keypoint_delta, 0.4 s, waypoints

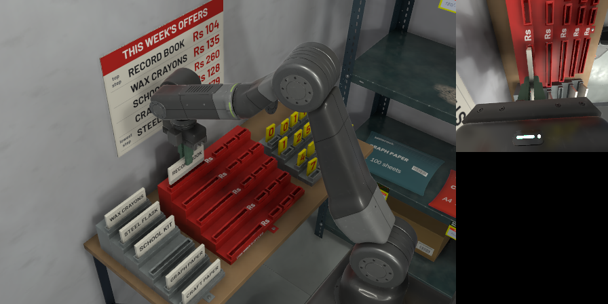R -110 935 1023, 0 100 0, 76 0 -65, 7. Base. Camera 1129, 0 67 75, 100 0 0

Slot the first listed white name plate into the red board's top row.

R500504499505500496495500505 B500500500
